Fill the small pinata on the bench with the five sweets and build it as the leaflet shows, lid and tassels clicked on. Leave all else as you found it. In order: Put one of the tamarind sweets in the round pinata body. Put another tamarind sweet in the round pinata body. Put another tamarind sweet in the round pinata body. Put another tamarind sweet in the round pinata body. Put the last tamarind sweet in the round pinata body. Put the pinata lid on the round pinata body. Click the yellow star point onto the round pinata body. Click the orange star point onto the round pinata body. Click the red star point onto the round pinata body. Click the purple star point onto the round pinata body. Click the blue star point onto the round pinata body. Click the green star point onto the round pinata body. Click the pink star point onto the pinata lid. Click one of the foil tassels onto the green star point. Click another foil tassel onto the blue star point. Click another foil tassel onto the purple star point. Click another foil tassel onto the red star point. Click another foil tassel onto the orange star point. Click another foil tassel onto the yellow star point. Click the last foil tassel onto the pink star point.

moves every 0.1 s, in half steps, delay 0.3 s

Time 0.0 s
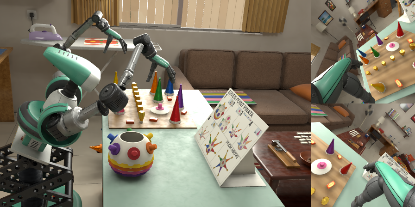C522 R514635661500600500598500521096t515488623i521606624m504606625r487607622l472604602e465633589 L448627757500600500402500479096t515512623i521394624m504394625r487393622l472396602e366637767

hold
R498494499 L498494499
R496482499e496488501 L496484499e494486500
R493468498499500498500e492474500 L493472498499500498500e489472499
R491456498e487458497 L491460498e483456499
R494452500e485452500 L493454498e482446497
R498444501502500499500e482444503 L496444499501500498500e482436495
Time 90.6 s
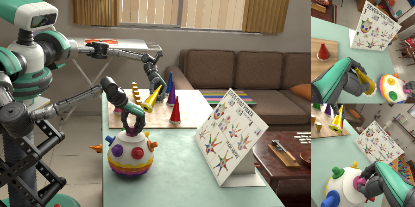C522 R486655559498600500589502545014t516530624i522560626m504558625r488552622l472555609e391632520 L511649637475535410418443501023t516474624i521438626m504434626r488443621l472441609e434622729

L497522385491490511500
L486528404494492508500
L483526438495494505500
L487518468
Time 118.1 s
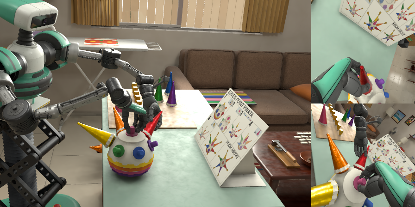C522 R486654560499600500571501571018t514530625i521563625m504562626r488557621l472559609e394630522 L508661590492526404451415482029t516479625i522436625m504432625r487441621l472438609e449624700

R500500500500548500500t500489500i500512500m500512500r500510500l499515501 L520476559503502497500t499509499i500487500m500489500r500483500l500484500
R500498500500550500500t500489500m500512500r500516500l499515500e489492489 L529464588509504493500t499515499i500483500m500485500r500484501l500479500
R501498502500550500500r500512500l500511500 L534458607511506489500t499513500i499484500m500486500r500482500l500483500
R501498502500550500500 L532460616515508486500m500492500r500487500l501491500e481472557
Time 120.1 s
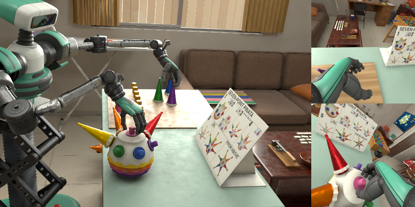C522 R486654560498600500597502474044t515517624i521576625m504577626r487576621l472579609e395629522 L530648699495578438409472471066t515494624i521413625m504413625r487412622l473413610e426613739

L514508625520510482500e497494503
L513512623518508483500
L514520608515508486500
L512534586511506489500
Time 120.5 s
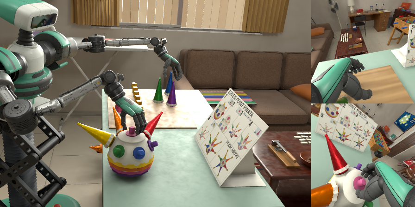C522 R486654560498600500597502474044t515517624i521576625m504577626r487576621l472579609e395629522 L533650726502587451404489476066t515494624i521413625m504413625r487412622l473413610e424613741

L507532546508504492500
L504526513
L500514500
hold
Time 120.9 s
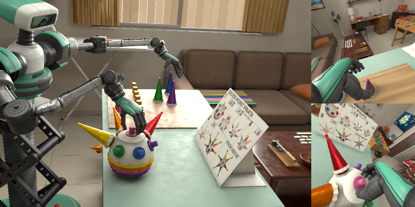C522 R486654560498600500597502474044t515517624i521576625m504577626r487576621l472579609e395629522 L535655744507590458402499480066t515494624i521413625m504413625r487412622l473413610e427615738

hold
hold
hold
hold
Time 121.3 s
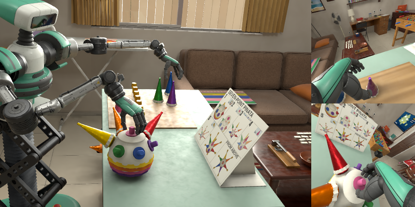C522 R486654560498600500597502474044t515517624i521576625m504577626r487576621l472579609e395629522 L535657744508591458402500480066t515494624i521413625m504413625r487412622l473413610e426615738

R498502499t500505500i500495500m500494499r500496500l500495500 L500516494t500494500i500505500m500505500r500505500l499501499
R497504497499502498500 L501536489
Rt500505500r500496500l500495500 L503554487m500505500r500505500l499501499
Rt500504500i500496500m500495500r500496500l500495500 L503560487t500496500i500505500m500505500r500505500l499498499
Rt500504500i500496500r500496500l500495500 L503560487t500496500i500505500m500505500r500505500l499497498
Rt500504500i500496500m500496500r500496500l500495500 L503556487500498500500t500496500i500505500m500505500r500505500l499496498
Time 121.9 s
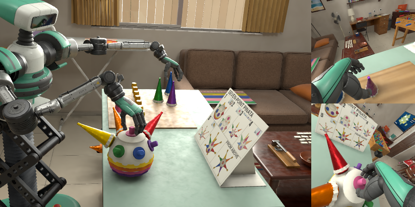C522 R486654559499600500596501473036t515521624i521572625m504572625r488573621l472574609e394630521 L536662743508591458402499480057t515489624i521417625m504417625r487416622l473417611e426618738

Rt500504500i500496500m500496500r500496500l501495500 L501546489t500496500i500505500m500505500r500505500l499492498
Rt500504500i500496500m500496500r500496500l501494500 L500534492t500496500i500505500m500505500r500505500
Rt500504500i500496500m500496500r500496500l500495500 L499516496t500496500i500505500m500504500r500505500
Rt500504500i500496500m500496500r500496500l500495500 Lt500496500i500505500m500504500r500505500
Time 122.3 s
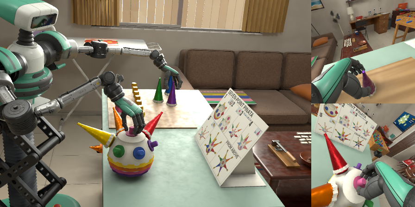C522 R486654559499600500596501473027t515526624i521568625m504567625r488568621l472569609e394630521 L536675740508590458402499480047t515485624i521422625m504422625r487422622l473417611e427622737

Rt500504500i500496500m500496500r500496500l500495500 Lt500496500i500505500m500504500r500505500
Rt499500500i500496500m500496500r500496500l500495500 Lt500496500i500505500m500504500r500505500
Ri499500500m500498500r500496500l500495500 Lt500496500i500505500m500504500r500505500
Rt500508498i500497499m500499499r500495500l500499500 L500500500t500496500i500505500m500504500r500505500
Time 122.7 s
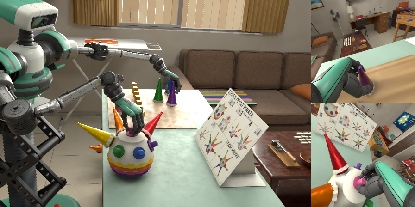C522 R486654559499600500596501473018t516529625i521563625m504562625r488564621l472562609e394630521 L536678739508590458402499479037t515480624i521429625m504428625r487428622l472410609e427623737

Rt501517495i499494498m500498499 Lt500496500i500505500m500504500r500505500
Rt502519494i500491497m500497498 Lt500499500i500506500m500504500r500505500
R499500498500498500500m500496498 L500498500t500496499i500503499m500501500r500504500
R499500498500490500500i500490497m501494498r500499500 L500488500t501488497i500506498m500502499
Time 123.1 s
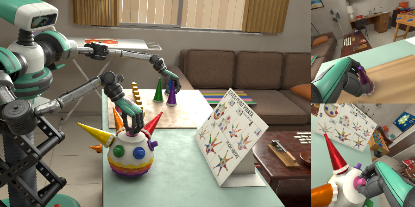C522 R486654559499600500596501473016t515530624i521562625m504561625r488558621l472558609e394630521 L536678739508591458402499479028t515476624i521434626m504432625r487434622l472410609e427623737

R500498500500482500500t501517495 L500476492499500502500t501479494i500508496m500503498l500501500
R500498500500468500500 L496458462495498505500i500509497
R500498500500458500500i499489497 L490450426490498509500i500511497m500506498r500502500
R498498499500454500500t500517494i499489496 L486452398486496510500l500501500e484474517
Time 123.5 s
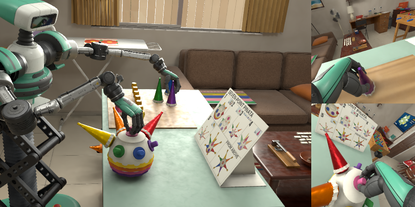C522 R486654559499600500597501478014t516532624i522562625m504561625r488556621l472559609e393630521 L536676739508590458402499479026t515475624i521436625m504433625r488438622l472410609e427622737

R498498499500454500500t500518494i499488496 L484460382483494513500t502484496i499512497m501507498l500502501
R500500500502454499500 L482468376480494516500
R499500498502456499500 L482474376478494519500
R500498500500456500500 L484474376476492519500t502483495l501499500
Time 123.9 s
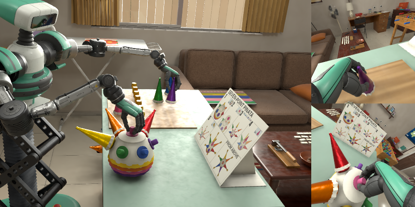C522 R486654559498600499600502503014t517533624i521562626m504561625r488556621l472559609e391630519 L535668726504588453403493478024t515473623i521435625m504432625r488440622l472411609e424618740

R498500501500456500500 L484474376476492519500
R498498501500458500500 L484476376477492521500
R499498498499462498500 L484476376475492522500e527496476
R500500500500462500500e510494506 L482478376475492522500e527494476
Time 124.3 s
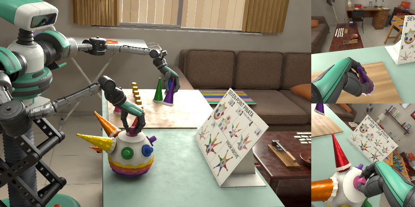C522 R486654559498600500594502535014t517533624i521562625m504561625r488556621l472559609e390630519 L531662700497580441406478475024t515474624i521436626m504433625r488440622l472413610e425617739

R500500500500462500500 L482478376474492520500
R498500501500462500500t498518493 L480482377474492520500
R500500500500462500500 L480484377475490522500
R500500500500468500500 L480484375477490521500t503483495l500498499
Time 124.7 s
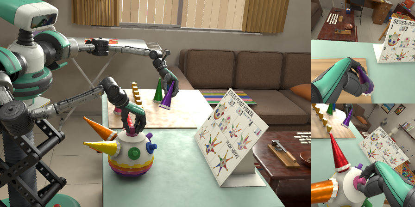C522 R486654559499600500578501563014t517533624i521562625m504561625r488556621l472559609e393629520 L527656670490566426413458474024t515473624i521436626m504433625r488440622l473412610e432616733

R500500500500480500500 L479484373476492519500e530502458
R498498501500498500500 L477488373478492517500e529502457
R499498498500512500500 L476490376478492517500e528506453
R499500498500514500500 L471496375480494516500e527510449
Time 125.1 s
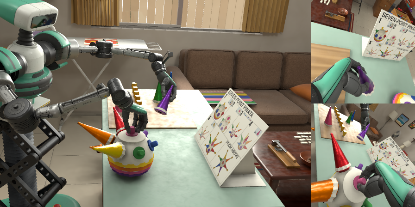C522 R486654560499600500560500580014t517533624i521562625m504561625r488556621l472559609e396629523 L523652644487550415422441477024t515473624i521436626m504433625r488440622l473413610e438618725

L468502378481494516500e527510447
L465516389485494513500
L466524408488496510500
L475522439493498506500
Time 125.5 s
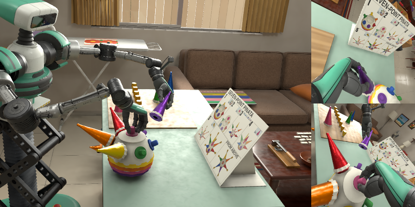C522 R486654559499600500565500576014t515533624i522562625m504561625r488556621l472559609e395629522 L517650617486535407431430484024t516473624i521436626m504433625r488440622l473414610e444619714

L485516467
Rt500517494m500493497 L493506490
L498502499
hold
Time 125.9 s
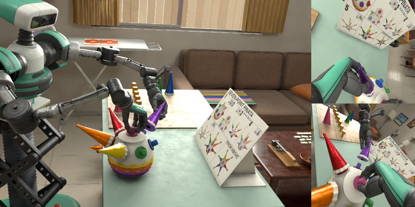C522 R486654559499600500565500576014t515533624i522562625m504561625r488556621l472559609e395629522 L511654600487528405436424487024t516473624i521436626m504433625r488440622l473414610e446622708

hold
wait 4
L492502500501496498500
L483504499501492496500
R500500500t501518494 L482504495
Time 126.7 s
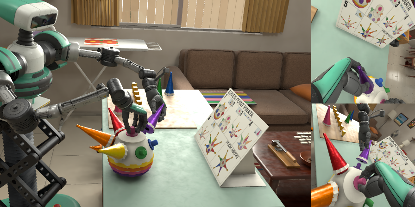C522 R486654559499600500565501576014t515532624i522562625m504561625r488556621l472559609e395629522 L511655599487528405436424487024t516473624i521436626m504433625r488440622l473414610e446622708

L490504493
L493506490
L494508487
L492508486
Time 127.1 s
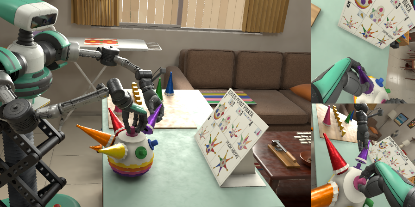C522 R486654559499600500565501576014t515532624i522562625m504561625r488556621l472559609e395629522 L508655599491528405435426484024t516473624i521436626m504433625r488440622l473414610e446622710

L491510484
L491512482
L491512482e504498491
L491510484
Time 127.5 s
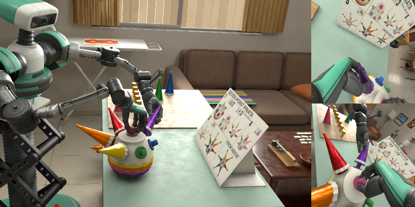C522 R486654559499600500565500576014t515532624i522562625m504561625r488556621l472559609e395629522 L507657596490528405435426485024t516473624i521436626m504433625r488440622l473413610e446623708

L492508486
L495506491
hold
hold
